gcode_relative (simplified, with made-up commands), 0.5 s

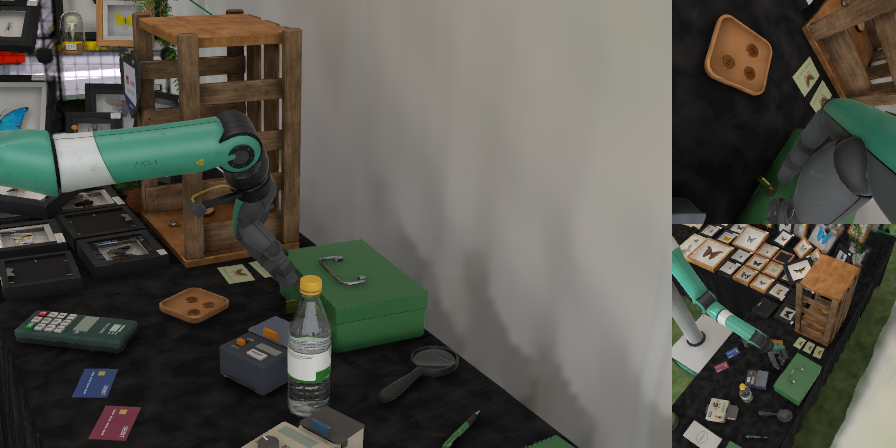R 724 -32 91, 44 -36 -82, 12 93 -35, 9, tips 21 37 153, 23 79 155, 9 54 93. Camera 176 -1200 677, 45 82 -36, 88 -47 3

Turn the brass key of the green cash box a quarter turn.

G91 G1 X3.2 Y5.4 Z-6.3 A-1.3 B0.7 C3.1 S9.2
